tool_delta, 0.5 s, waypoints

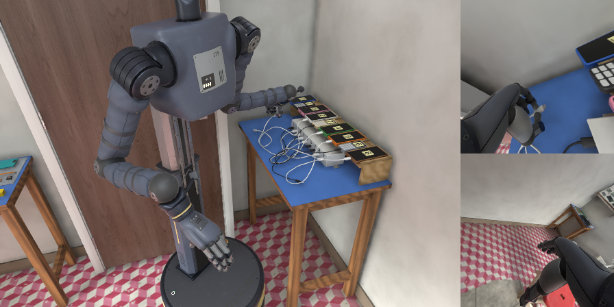R -88 661 548, 0 100 0, 88 0 -48, 96, tips 15 -12 123, 21 106 124, 4 106 125, -13 107 122, -28 104 102. L 201 741 1496, 0 99 13, 56 10 -82, 0, tips 18 -36 106, 19 -57 108, 7 -45 63, -10 -43 56, -22 -42 51. Base. Camera 830, -3 54 84, 100 5 0

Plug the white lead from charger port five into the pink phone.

R501500499499499500500t500500500i500500500m500500500r500500500l500500500 L546557483499498536500t502484491i503516489m500501501r500501500l500501500 B500500500
